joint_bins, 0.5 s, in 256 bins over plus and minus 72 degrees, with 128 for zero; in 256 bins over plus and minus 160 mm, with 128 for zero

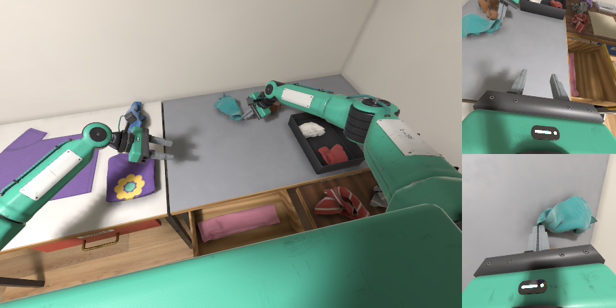R joints 68 30 -89 49 109 -44 -113, 801 -234 844, 31 46 -83, 80 35 49, 2. L joints 41 43 -52 98 101 -58 -58, 574 106 961, 3 -82 -57, -100 -3 0, 50. Torso joints 727. Base. Head -12 54. Camera 128 -15 1508, 57 -12 -81, -21 -98 0

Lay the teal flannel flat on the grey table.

141 139 116 153 121 131 179 7 128 128 128 128 128 128 128 116 127 128 128 128 128 128
